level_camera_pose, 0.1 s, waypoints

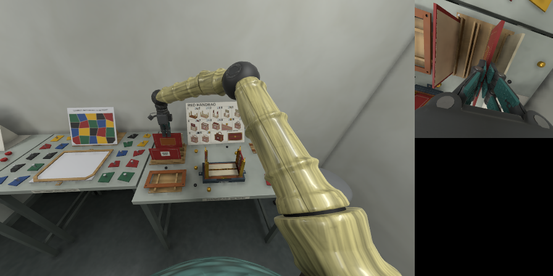R -259 502 723, 0 100 -5, -5 5 100, 4. Base. Camera 648, 0 59 80, 100 0 0
R435625431500600495495505600004 B500500500

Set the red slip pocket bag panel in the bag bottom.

R438620430500600495509504600000
